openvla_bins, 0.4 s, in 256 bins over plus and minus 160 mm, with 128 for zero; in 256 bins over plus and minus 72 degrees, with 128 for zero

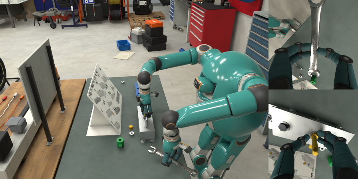R 62 144 1270, 4 87 48, 40 43 -81, 20, tips 0 -19 146, 12 18 146, -12 19 146. L 162 299 941, 12 80 58, -65 51 -57, 12, tips 0 17 130, 12 -13 131, -12 -12 131. Base. Camera 830, -4 -87 -49

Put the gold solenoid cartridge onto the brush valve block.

127 128 127 125 54 87 44 128 128 128 128 128 128 128 128 128 128 128 128 128 128 128 0 128 128 128 128 128 128 128 128 128 128 128 128
